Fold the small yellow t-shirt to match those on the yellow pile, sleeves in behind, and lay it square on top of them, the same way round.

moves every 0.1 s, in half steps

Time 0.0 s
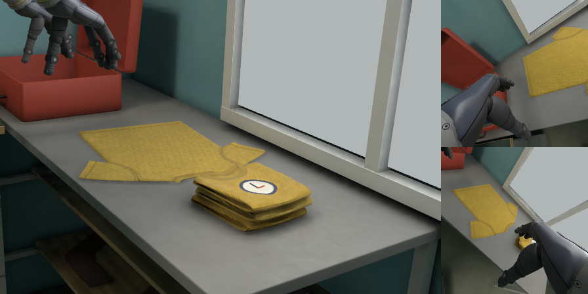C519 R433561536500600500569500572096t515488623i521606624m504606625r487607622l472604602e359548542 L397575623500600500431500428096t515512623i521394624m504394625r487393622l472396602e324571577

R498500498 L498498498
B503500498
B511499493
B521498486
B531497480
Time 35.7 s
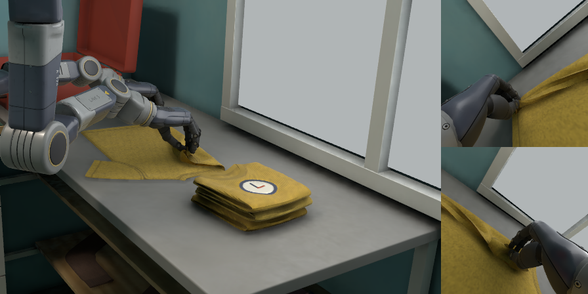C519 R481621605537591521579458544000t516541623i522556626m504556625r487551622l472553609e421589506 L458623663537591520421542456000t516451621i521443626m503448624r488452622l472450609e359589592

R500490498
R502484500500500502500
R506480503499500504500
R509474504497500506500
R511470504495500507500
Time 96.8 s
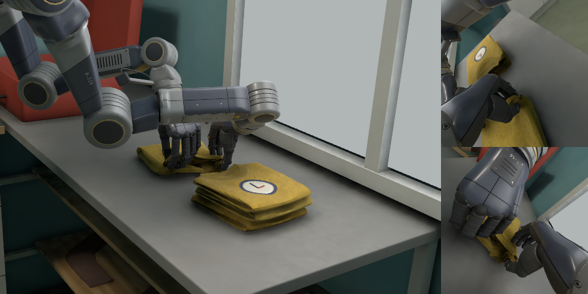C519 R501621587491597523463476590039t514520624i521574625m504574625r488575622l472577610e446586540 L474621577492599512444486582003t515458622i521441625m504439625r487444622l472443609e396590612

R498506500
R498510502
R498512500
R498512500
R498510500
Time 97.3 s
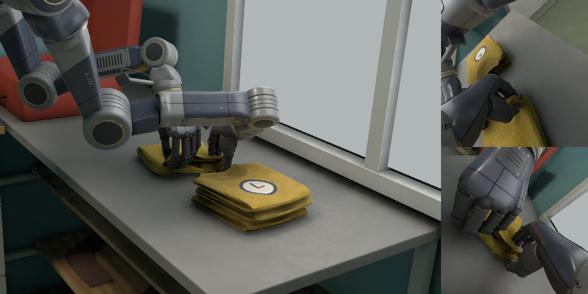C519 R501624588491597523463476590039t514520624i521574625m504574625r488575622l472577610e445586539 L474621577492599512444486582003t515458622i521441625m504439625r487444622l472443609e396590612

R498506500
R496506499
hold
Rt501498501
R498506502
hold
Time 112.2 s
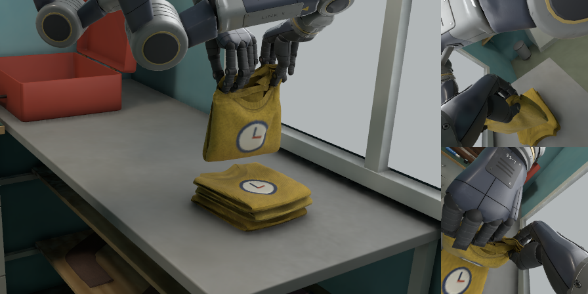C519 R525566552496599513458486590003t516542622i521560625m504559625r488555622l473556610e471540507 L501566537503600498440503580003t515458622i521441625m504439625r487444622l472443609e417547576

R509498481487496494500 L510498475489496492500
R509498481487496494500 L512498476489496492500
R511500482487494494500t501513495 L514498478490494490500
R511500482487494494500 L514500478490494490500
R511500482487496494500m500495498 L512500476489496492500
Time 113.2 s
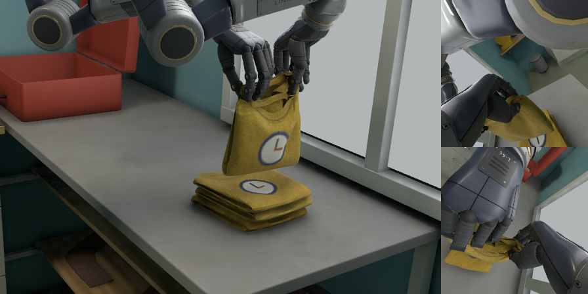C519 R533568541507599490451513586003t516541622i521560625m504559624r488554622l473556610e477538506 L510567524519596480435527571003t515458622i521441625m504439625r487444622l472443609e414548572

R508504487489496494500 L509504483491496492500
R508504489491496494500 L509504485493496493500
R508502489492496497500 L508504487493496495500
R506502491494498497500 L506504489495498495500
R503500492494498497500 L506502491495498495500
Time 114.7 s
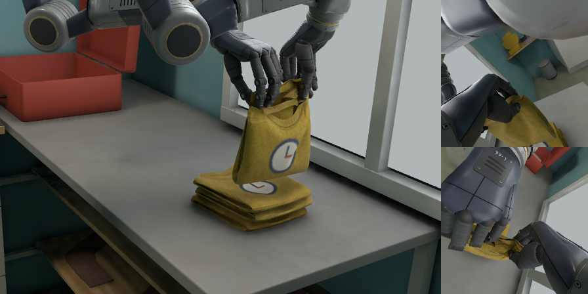C519 R536569537513597480449524582003t516541622i520560625m504558624r488554622l473556610e479537505 L514569519526593474435537566003t515458622i521441625m504439625r487444622l472443609e413549571

hold
R499498496 L498498498
R501498494498500500500 L501500494498500500500
R504500489 L506500489
R507502485498500500500 L509502485498500498500
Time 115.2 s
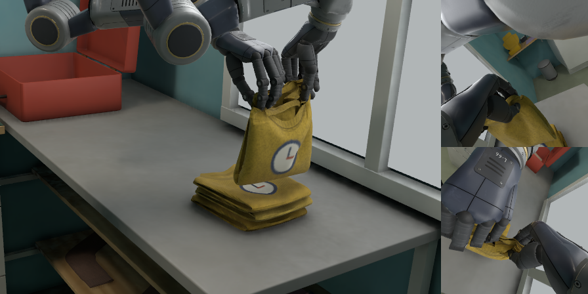C519 R537569536513597480448524582003t516541622i520560625m504558624r488554622l473556610e479537505 L515569518526592473435538566003t515458622i521441625m504439625r487444622l472443609e414548571

R509504483 L509504483
R511504482498500498500 L509506481498500498500
R511508484496500497500 L509508483498500498500
R509510485 L507510485498500498500
R506512487498500498500 L506512487496500497500
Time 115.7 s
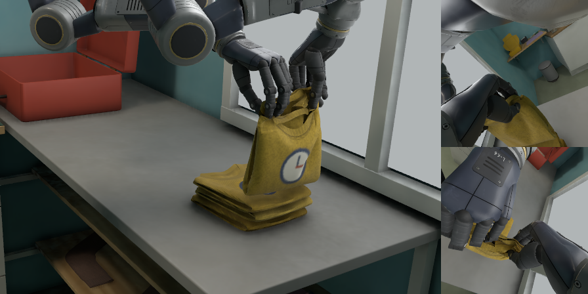C519 R541572531514596478449527582003t516541622i520560625m504558624r488554622l473556610e481537503 L519572513528592471436540565003t515458622i521441625m504439625r487444622l472443609e417548571

R504514489498500498500 L506514489
R503516492496500497500 L503516492498500498500
R503514494 L501514494
R501512496 L501512496
R498508498 L498508498498500498500
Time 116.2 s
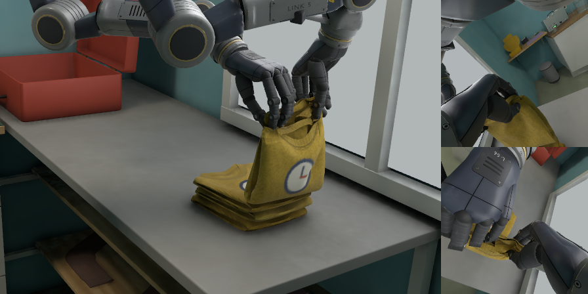C519 R542576529516596476449529581003t516541622i520560625m504558624r488554622l473556610e481537502 L520576511529591470437542565003t515458622i521441625m504439625r487444622l472443609e418547570

R496504501 L496504501
R493502505498500500500 L495502507
R490502508 L492502509
R488504512496500497500 L488504512498500498500
R485508516 L485508516496500497500
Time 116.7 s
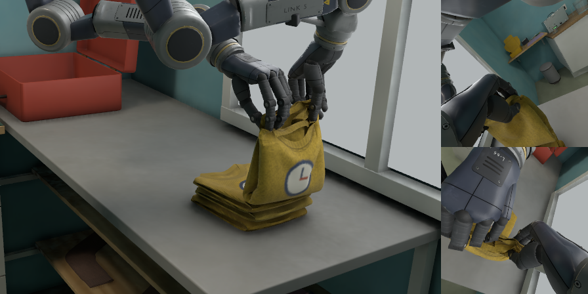C519 R541577531516595474449530581003t516541622i520560625m504558624r488554622l473556610e480538502 L519577513531590469437543565003t515458622i521441625m504439625r487444622l472443609e415548570

R482508519496500497500 L482510519496500497500
R482510521496500497500 L480510521497500495500
R479512525494500497500e484502511 L478512522495500495500
R477512526495500495500 L479512525495500495500
R477512526495500495500 L477514526495500495500
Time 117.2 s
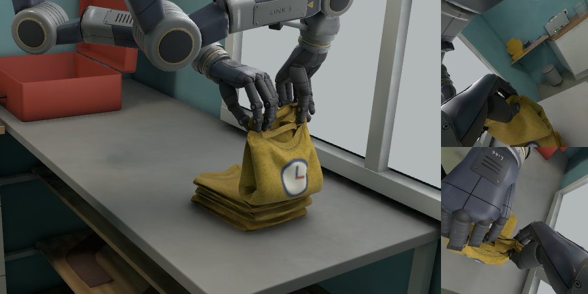C519 R536580537519594470450535579003t516541622i520560625m504558624r488554622l473556610e475539504 L514580518534587465439549563003t515458622i521441625m504439625r487444622l472443609e407550570

R477512526494500497500 L475514526495500495500
R477514526494500497500 L475516526496500497500
R475516526494500497500 L477516524496500497500
R477516524494500497500 L479516525495500495500
R480516523495500495500 L480518523495500495500
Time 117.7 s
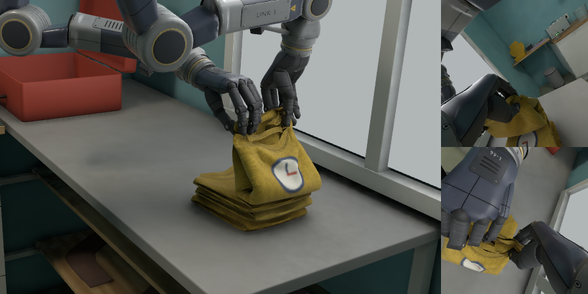C519 R530585544522591465452542577003t516541622i520560625m504558624r488554622l473556610e472540505 L508585526538584461441555560003t515458622i521441625m504439625r487444622l472443609e399551568

R482516521495500495500 L482518521497500495500
R482516519 L482518519496500497500
R485514518496498497500 L485516518496500497500
R485512514 L485514514496500497500
R488510510498500498500 L488510510
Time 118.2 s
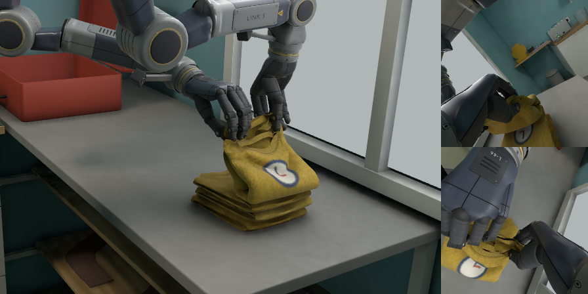C519 R526589549525589462452546575003t516541622i520560625m504558624r488554622l473556610e469541505 L504589531541581458443558558003t515458622i521441625m504440625r487444622l472443609e395552567

R493508507 L493506507498500498500
R495504505498500500500 L495504503
L496502501
hold
hold
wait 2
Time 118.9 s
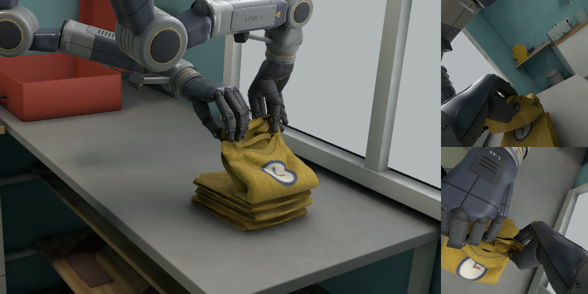C519 R526590550525588461453547575003t516541622i520560625m504558624r488554622l473556610e469541506 L503590532541581458443559558003t515458622i521441625m504440625r487444622l472443609e394552566

hold
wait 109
R496500499 L498502500
R496502501 L495504503
R493506505498500500500 L493504507
R490508508 L490508508498500498500
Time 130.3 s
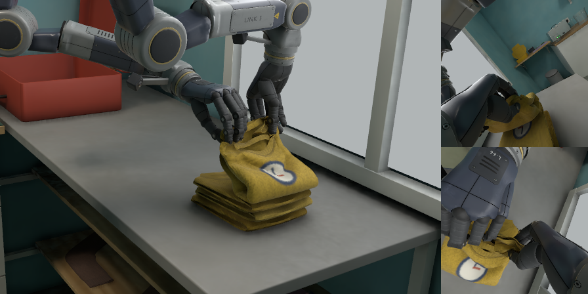C519 R525591551525588460453547574003t516541622i520560625m504558624r488554622l473556610e469541506 L502591532542581458444559558003t515458622i521441625m504440625r487444622l472443609e394552566

R490510512498500498500 L490512510
R488514512 L488514512498500498500
R485516514498500498500 L487516514
R485518516498500498500 L487518516498500498500
R485520516496500497500 L485522516496500497500
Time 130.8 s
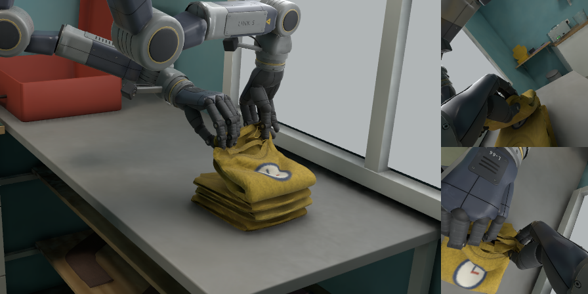C519 R522596555527587458454550574003t516541622i520560625m504558624r488554622l473556610e468541507 L499596536543579456445562556003t515458622i521441625m504440625r487444622l472443609e392552565

R485522516 L483522515
R485522518498500498500 L485524516498500498500
R485522516496500497500 L485524516496500497500
R485524516 L485524516
R485524516498500500500 L487524514498500498500
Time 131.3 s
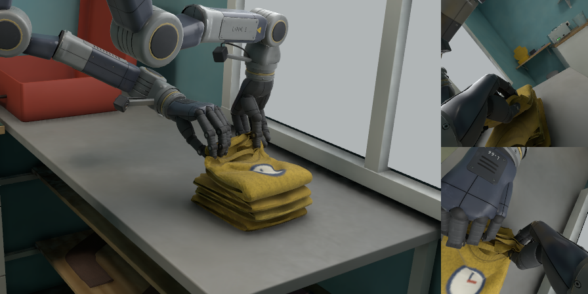C519 R518603559528585456455553572003t516541622i520559625m504558624r488554622l473556610e467540509 L496603541545577454446564555003t515458622i521441625m504440625r487444622l472443609e392552565

R487524514498500498500 L488524512498500498500
R488522512498500498500 L488522512498500498500
R490520508498500498500 L490520510498500498500
R491518506498500498500 L492520509498500498500
R493516507498500500500 L493516507
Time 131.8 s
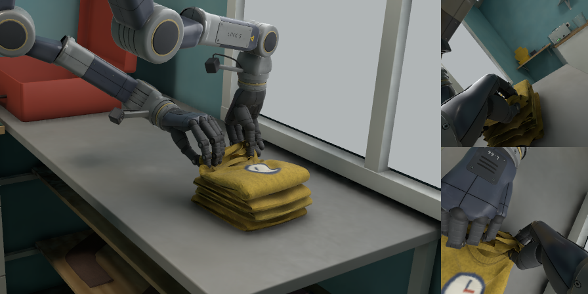C519 R516609562530584454456555571003t516541622i520560625m504558624r488554622l473556610e467539511 L493608544547575453448567553003t515458622i521441625m504440625r487444622l472443609e394552566

R493514505498500500500 L493514505
R495510503 L495510503500500500500
R496506501 L498506502
L498504500
hold
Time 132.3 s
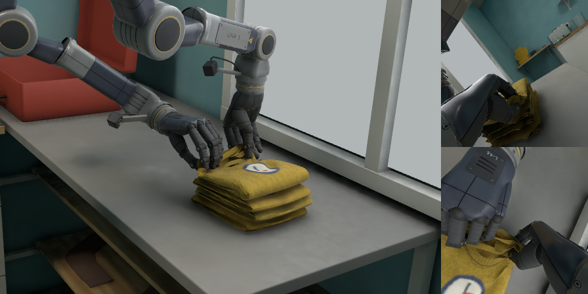C519 R515610563530583453456556570003t516541623i521559625m504558624r488554622l473556610e468538512 L493610545547574453448567553003t515458622i521441625m504440625r487444622l472443609e395552566

hold
R496502499500500500500 L498500500
Rt500509497i500493498m500498499r500502500l500502500 L496500501t501494498i500506498m501503499r500499500l500498500
R496502501502500500500t499499500i500498499m500501500r500506500l500506500 Lt500503501i500501500m501500500r500496500l500495500
R496502501504500503500t499491502i500504500m500505501r500509500 L498500502504500503500t500512503i500496501m500496501r500492500l501493500
R496500501507500505500t499489502i500506501m500506501r500509500l501506500 L496498501507500507500t500513503i500495501r500492500l500492500
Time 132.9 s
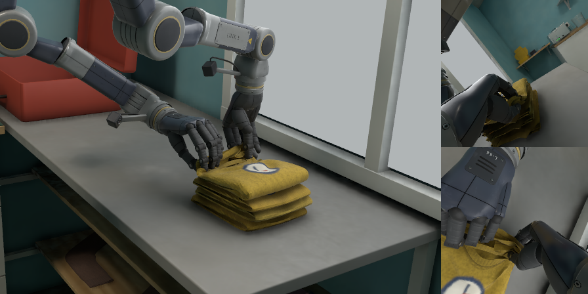C519 R515610564530584454456555571007t516537623i521559625m504559624r488559622l473561610e468538512 L492610545546575453447566554006t516460623i521440625m504439625r487441622l472439609e394552566

R495498503511500506500t499490501i500506501l500506500 L493498503508500510500t499514502i500494500m500496500l500494500
R493498503513500506500t499489501i501508501m500508501r500505500l500507500 L493498505512500510500t499516502i500495500m500496500r500496500l500495500
R493498505513500508500t500496500l499505500 L493498507514500513500t499515502i500497500m500498500
R492498509514500511500t500497500i501509500r500504500l500504500 L490500508514500515500t499517501i500497500m500497500r500497500l500497500
R492498511515500509500t501500500i500508500m500501500 L490500508516500515500t499514501i500499500
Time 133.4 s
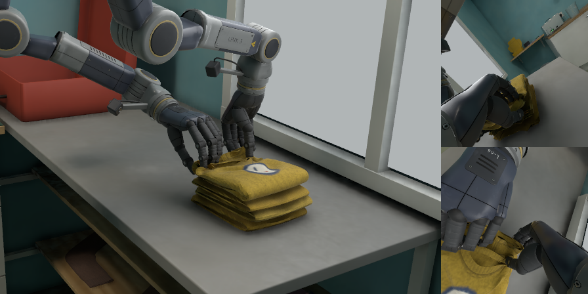C519 R513610566523590464452543576027t515526625i521567625m504568626r488567622l473569610e467539510 L490610547538584462441554560028t515476625i521433625m504433625r487433622l472431609e391552564

R490498510515500509500i500506500 L490496510516500513500t500505500m500499500
R488496512515500509500i500499500 L488496512514500513500t500495500
R487496514515500509500i500496500 L485496514512500512500t501492500
R485498516511500506500 L485496516512500510500
R483498515509500506500 L485498518509500508500t500496500
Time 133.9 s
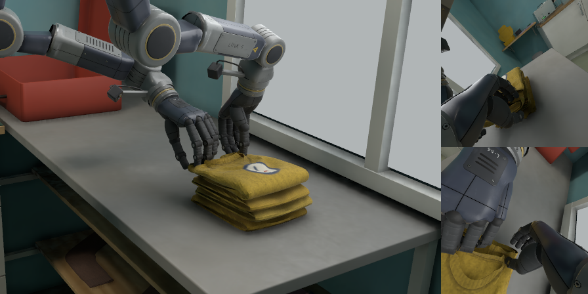C519 R510610571516596476449529581028t515525625i521569625m504568626r488569622l473570610e466540509 L487610551527592473435538566029t515476625i521432625m504432625r487432622l472430609e388552562

R483498517 L484500520505500507500
R483498517504500503500 L482500519
R482498519502500500500e492494513 L483496517502500500500
R482496519 L483496517
R482492519 L482492519
